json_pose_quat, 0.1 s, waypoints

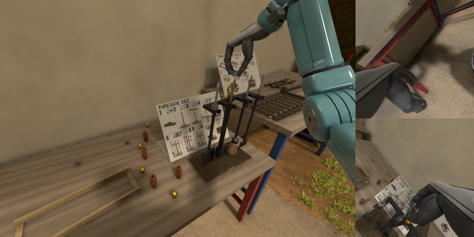R 667 -334 1088, 3 -2 -100, 91 41 2, 15, tips 15 30 124, 22 59 125, 3 61 126. L 95 420 483, 0 0 -100, -100 0 0, 49, tips 15 -15 124, 21 -79 126, 4 -79 125. Base. Head -15 31. Camera 242 -23 1199, 83 -23 -51, -26 -96 0
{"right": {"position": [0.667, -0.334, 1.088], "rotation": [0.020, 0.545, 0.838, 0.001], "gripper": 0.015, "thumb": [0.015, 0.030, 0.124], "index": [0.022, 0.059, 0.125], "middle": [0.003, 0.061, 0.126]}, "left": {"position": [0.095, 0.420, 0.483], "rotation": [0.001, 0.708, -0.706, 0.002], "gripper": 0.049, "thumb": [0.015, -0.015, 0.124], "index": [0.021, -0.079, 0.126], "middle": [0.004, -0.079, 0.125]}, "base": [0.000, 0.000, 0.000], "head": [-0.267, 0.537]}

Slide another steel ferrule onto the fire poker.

{"right": {"position": [0.667, -0.337, 1.071], "rotation": [0.021, 0.545, 0.838, 0.012], "gripper": 0.000, "thumb": [0.015, 0.038, 0.122], "index": [0.021, 0.055, 0.123], "middle": [0.004, 0.055, 0.124]}, "left": {"rotation": [0.001, 0.708, -0.706, 0.001], "thumb": [0.015, -0.014, 0.124]}, "head": [-0.253, 0.545]}
